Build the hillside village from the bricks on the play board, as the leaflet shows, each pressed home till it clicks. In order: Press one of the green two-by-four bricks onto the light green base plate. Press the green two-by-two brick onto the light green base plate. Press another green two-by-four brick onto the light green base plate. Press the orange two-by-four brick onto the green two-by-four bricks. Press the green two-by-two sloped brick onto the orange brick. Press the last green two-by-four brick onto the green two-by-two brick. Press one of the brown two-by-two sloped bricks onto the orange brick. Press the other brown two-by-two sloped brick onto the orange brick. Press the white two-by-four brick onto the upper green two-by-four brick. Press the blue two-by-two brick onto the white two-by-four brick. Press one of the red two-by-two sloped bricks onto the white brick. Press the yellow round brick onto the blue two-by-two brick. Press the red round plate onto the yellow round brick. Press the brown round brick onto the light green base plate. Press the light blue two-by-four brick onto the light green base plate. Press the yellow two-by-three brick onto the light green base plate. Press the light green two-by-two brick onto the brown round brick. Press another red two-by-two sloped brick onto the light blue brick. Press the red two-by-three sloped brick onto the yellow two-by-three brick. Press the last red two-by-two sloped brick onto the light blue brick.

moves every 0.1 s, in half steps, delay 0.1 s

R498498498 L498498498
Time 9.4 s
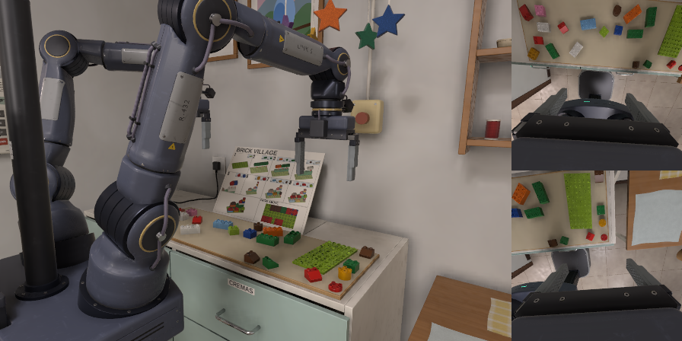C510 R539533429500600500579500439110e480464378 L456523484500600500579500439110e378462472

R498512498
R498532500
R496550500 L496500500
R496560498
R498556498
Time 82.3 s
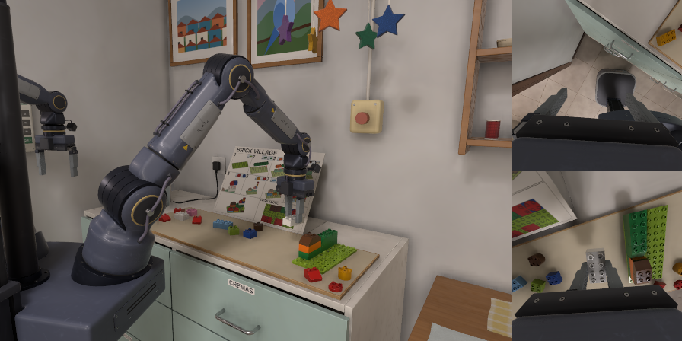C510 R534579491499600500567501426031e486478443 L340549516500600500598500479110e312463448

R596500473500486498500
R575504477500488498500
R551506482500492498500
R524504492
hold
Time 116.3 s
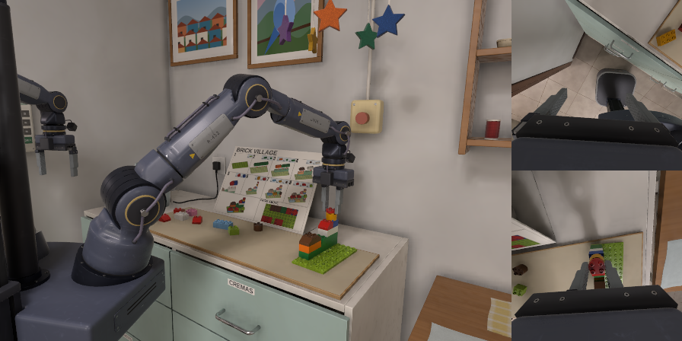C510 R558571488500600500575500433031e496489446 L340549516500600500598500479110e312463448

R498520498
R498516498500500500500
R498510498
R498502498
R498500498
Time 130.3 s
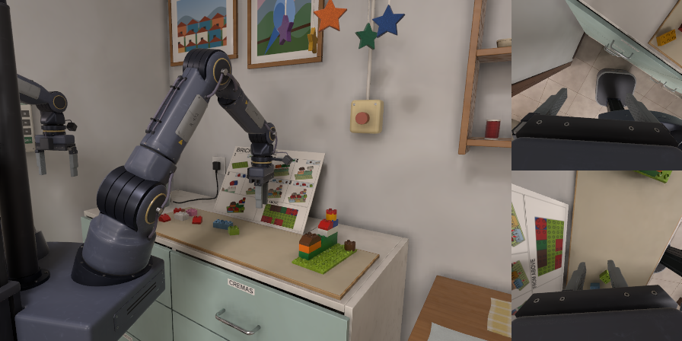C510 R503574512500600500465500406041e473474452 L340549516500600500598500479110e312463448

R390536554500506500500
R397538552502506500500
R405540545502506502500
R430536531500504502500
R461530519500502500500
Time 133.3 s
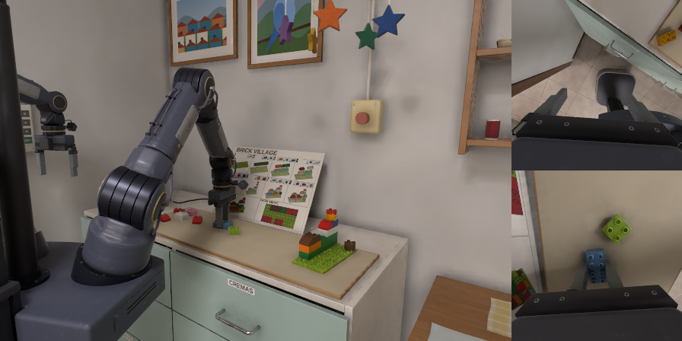C510 R473596528500600500458500409031e461482473 L340549516500600500598500479110e312463448

R513454485500494500500
R533438463500484500500
R558444436498470500500
R578454416498462500500
R586466410500458500500
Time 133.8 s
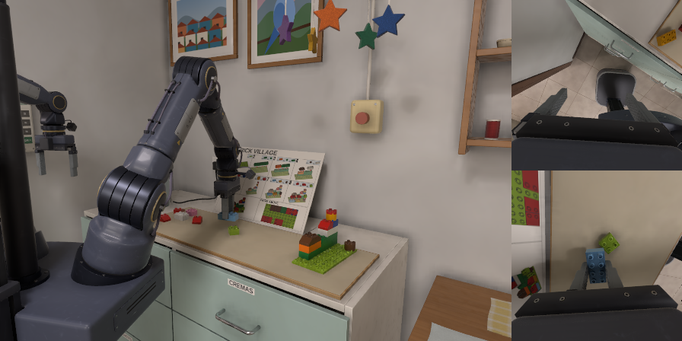C510 R480585520500600500470500405031e465475462 L340549516500600500598500479110e311463448

R588472407500456500500
R588476407498456500500
R588478407498456500500
R589478405500454500500
R587480405500454500500
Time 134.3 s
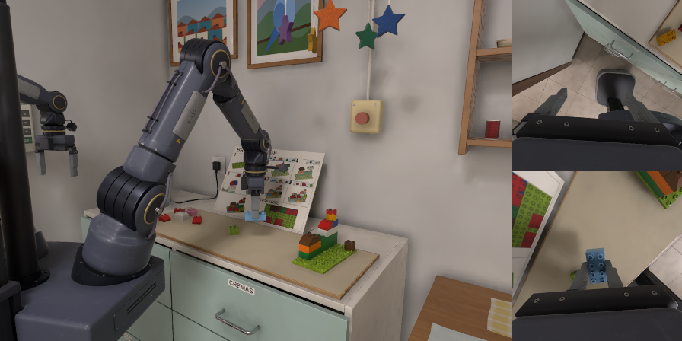C510 R504577495500600500510500400031e474470442 L340549516500600500598500479110e312463448

R587482405500456498500
R589484405500456498500
R589486405498454500500
R589494405498454500500
R589504405500454498500
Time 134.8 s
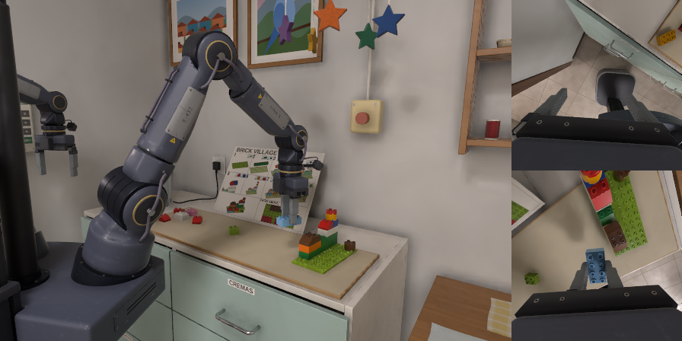C510 R528573470499600500549500413031e478469430 L340549516500600500598500479110e312463448

R576530416500460498500
R556564440500470498500
R533576463500482498500
R517564481500490498500
R507540489
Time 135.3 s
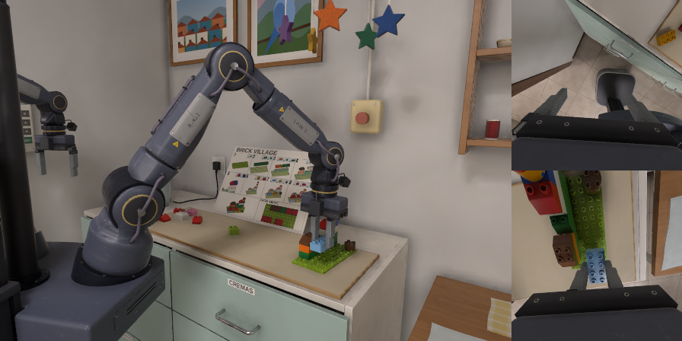C510 R545584451500600500573500432031e488476431 L340549516500600500598500479110e312463448

R500518496500498500500
hold
hold
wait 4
R498498500
hold
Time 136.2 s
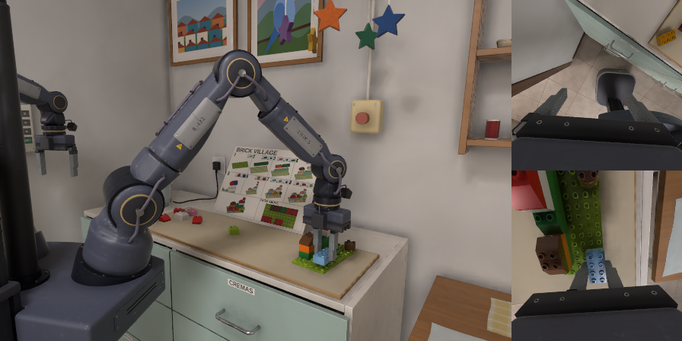C510 R546590450500600500575500434031e491479432 L340549516500600500598500479110e312463448

hold
hold
R498508498
R498518498500502500500
R498516498
R498508498
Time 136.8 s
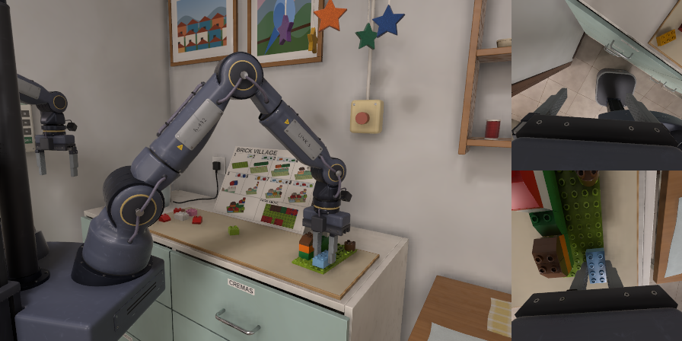C510 R546592451500600500574500433031e492480433 L340549516500600500598500479110e312463448

R498502498
hold
R498500498
hold
R498502498
R498516498
R498530498
R498530498
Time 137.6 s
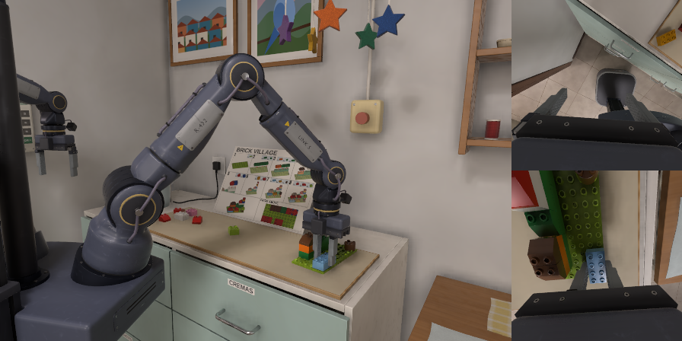C510 R546594450500600500574500433031e493480433 L340549516500600500598500479110e312463448

R498524498
R498512498
R498502498
R498500498
hold
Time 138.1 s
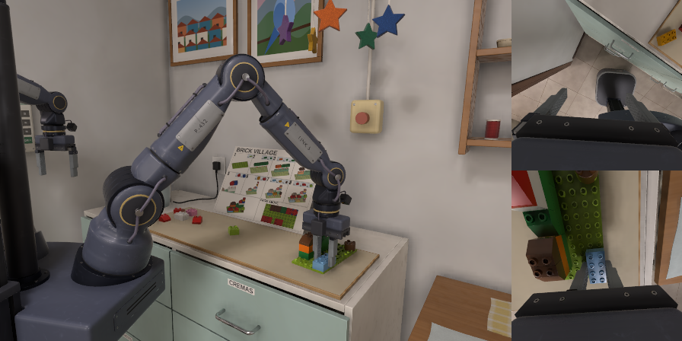C510 R546594450500600500574500433031e493481433 L340550516500600500598500479110e312463448

hold
R498498498500500500510
hold
hold
hold
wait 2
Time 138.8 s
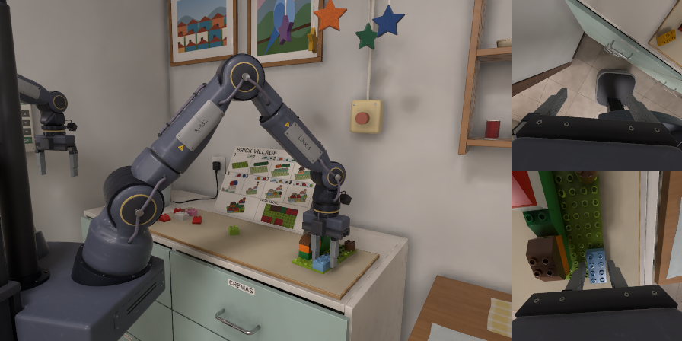C510 R546594450500600500574500433041e493480433 L340549516500600500598500479110e312463448

R498494498
R498464498
R496430502
R477408512500502500500
R454412525500506502500
R425438544500508500500
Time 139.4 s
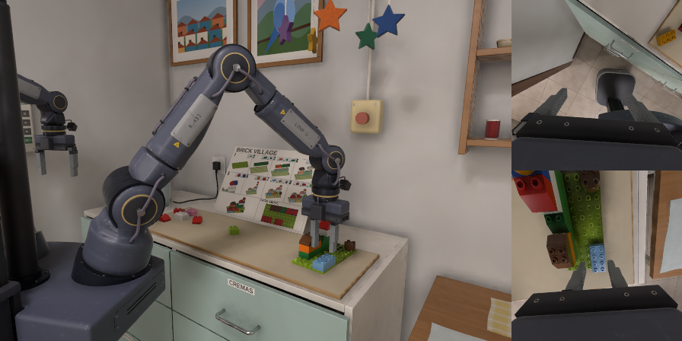C510 R544582452500600500574500433041e486475430 L340549516500600500598500479110e312463448

R402474555500510500500
R390494562500510500500
R390500562500510502500
R392502562500510502500
R390502564500512502500
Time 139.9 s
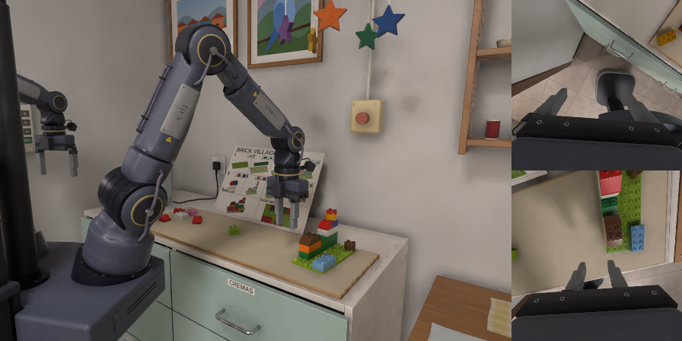C510 R520574466500600500568500427041e474467425 L340549516500600500598500479110e312463448

R392502564500512500500
R390502562500512500500
R390504562502512502500
R394506562502510502500
R390506564500510500500
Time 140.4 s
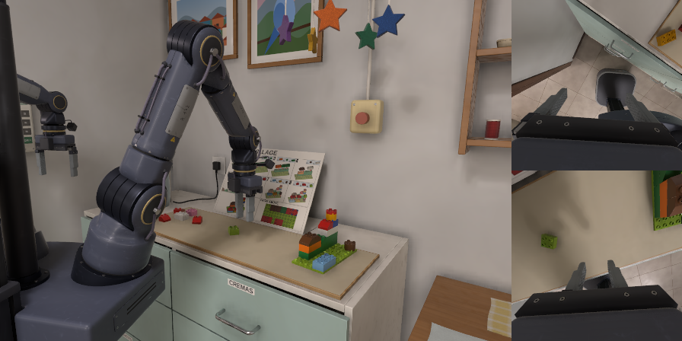C510 R491575484500600500560500420041e471466428 L340549516500600500598500479110e312463448

R392506562500510500500
R394506560502512502500e492510555
R396508560502512502500
R392508562500512502500
R390508564500510500500
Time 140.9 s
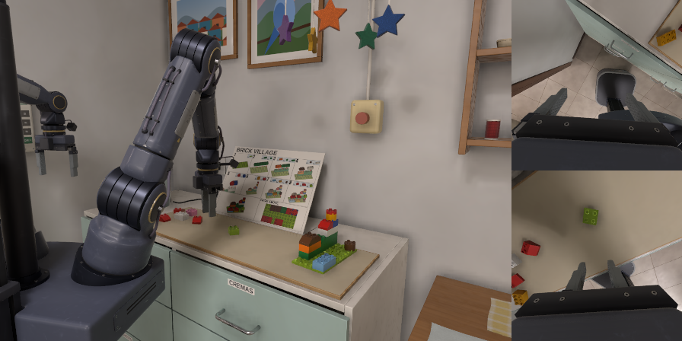C510 R462577501500600500552500414041e468467442 L340549516500600500598500479110e312463448

R392508562502510500500
R392510562502510502500
R394512562500510502500
R396512562500510500500
R394514562502512500500
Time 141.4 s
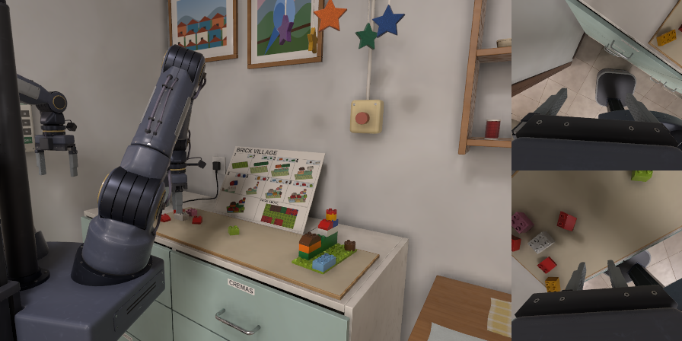C510 R433580519500600499543499410041e456472462 L340549516500600500598500479110e312463448

R396514560502510502500
R402516557502510502500
R413518550502508500500
R436522537502506500500
R462522523
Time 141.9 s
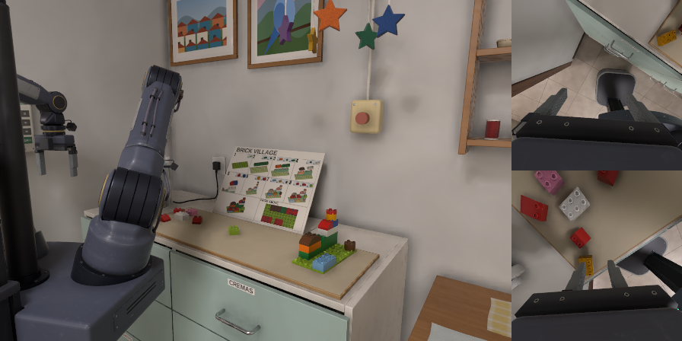C510 R406585535500600500534499406041e437482478 L340549516500600500598500479110e311463448

R485512509500502502500
hold
R502498498
hold
hold
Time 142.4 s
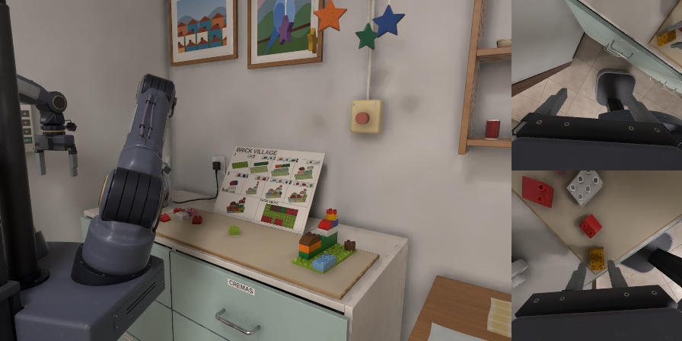C510 R401588539500600499533500405041e433486482 L340549516500600500598500479110e311463448

hold
R504498498
R504500496
hold
R502498498
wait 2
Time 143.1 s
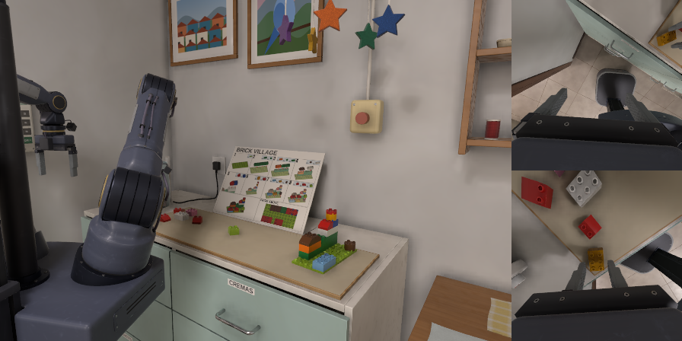C510 R401588538500600500533500405041e434486482 L340549516500600500598500479110e312463448

R502516498
R502534498502500500500e501516514
R502536498
R500528498
R500514498
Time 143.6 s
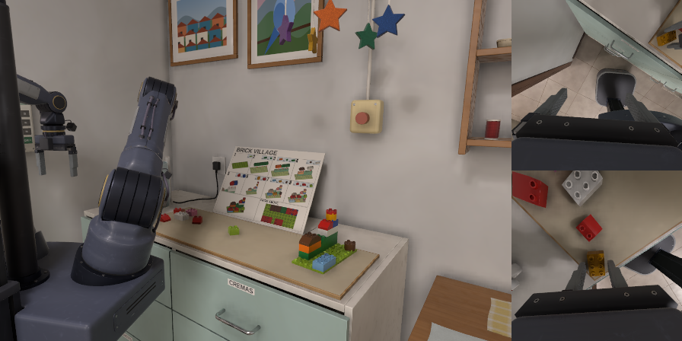C510 R401593538500600500533500405041e433488484 L340549516500600500598500479110e312463448

R502504498
hold
hold
R500498498500500500460
hold
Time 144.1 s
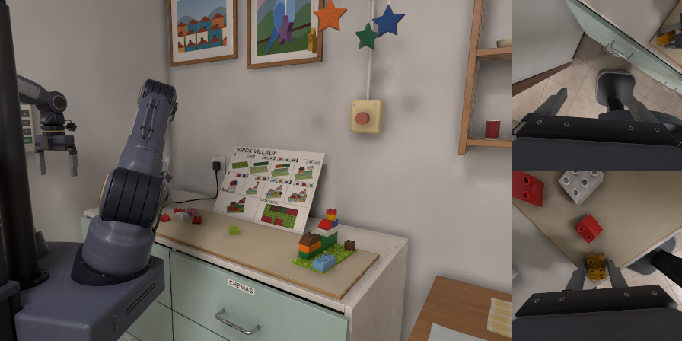C510 R401596538500600500533500405041e433489484 L340549516500600500598500479110e311463448

hold
hold
R504496496
R519478489500498500500
R541460481500496500500
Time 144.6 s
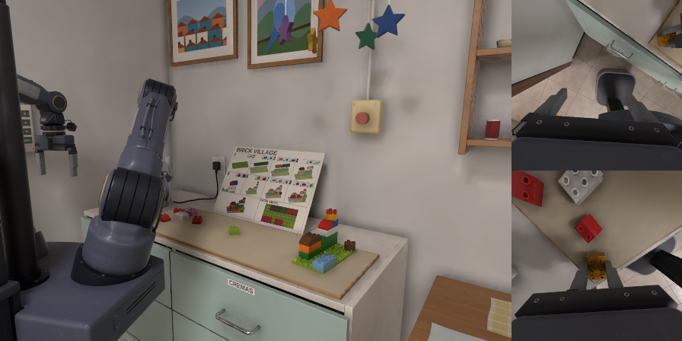C510 R402595538500600500533500406031e433489484 L340549516500600500598500479110e311463448

R572458467500494500500
R597468453500492500500
R612474446500490500500
R614478444498490500500
R614480446498490500500
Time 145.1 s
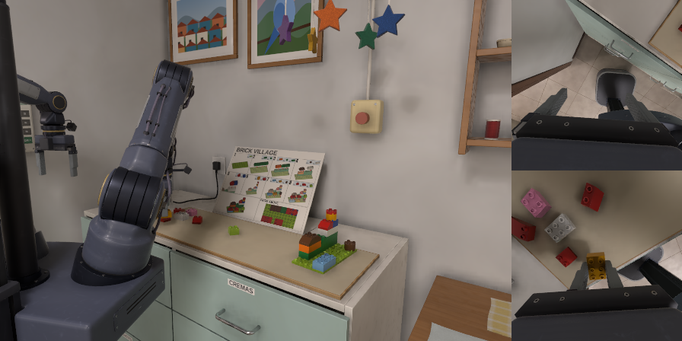C510 R424586528500600501540501408031e447478473 L340549516500600500598500479110e311463448

R616480445500490500500
R612482446500490498500e564480437
R612482446500490498500
R612484446498488500500
R612484446498490500500
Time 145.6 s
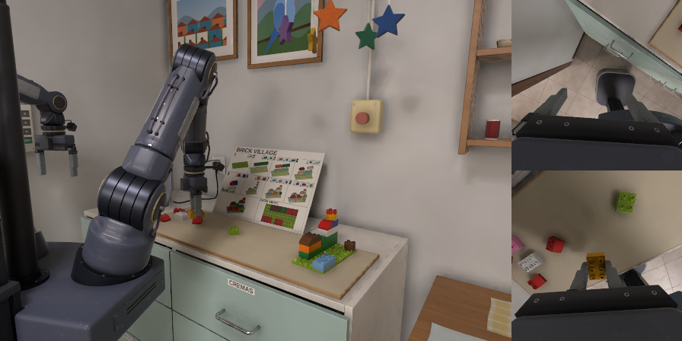C510 R455581513500600501548501413031e465472456 L340549516500600500598500479110e312463448

R614484446500490498500
R614484444500490498500
R612486446500490500500
R612486446500490500500
R612486446500488498500
